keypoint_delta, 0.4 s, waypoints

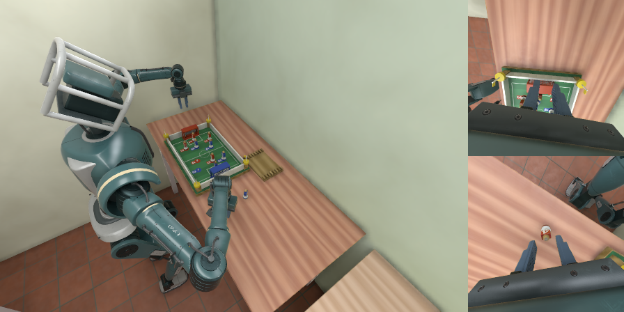R -36 841 472, 0 100 0, -97 0 26, 39. L -291 721 1117, 0 100 -1, 91 0 42, 25. Base. Camera 925, 1 72 70, 100 -1 0

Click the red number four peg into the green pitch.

R498548498500500496503501506 L500500500 B500500500
